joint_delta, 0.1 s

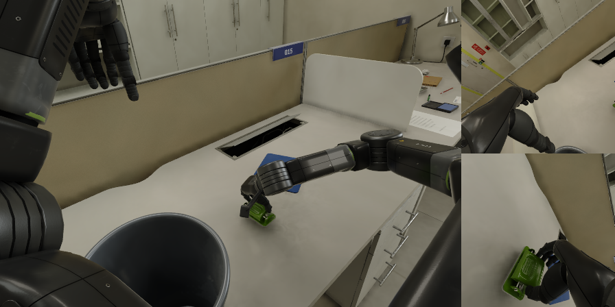R joints 73 35 -83 107 -151 93 -120, 520 -170 70, 1 -37 -93, 100 4 0, 61, tips 15 11 125, 21 88 125, 4 86 125, -12 80 122, -28 82 109. L joints 116 23 -54 75 68 -113 44, 529 137 518, -1 -4 -100, -100 1 1, 94, tips 15 6 125, 21 -102 125, 4 -104 126, -12 -104 122, -28 -103 103. Torso joints 242. Camera 87 260 633, 68 -52 -52, -64 -77 -6

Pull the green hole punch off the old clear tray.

R540515526546543516463485t502531494i499477498m500491499r500500500 L470556481513564575520496t500500499i500502500m500500499r500503500l501500500 T498
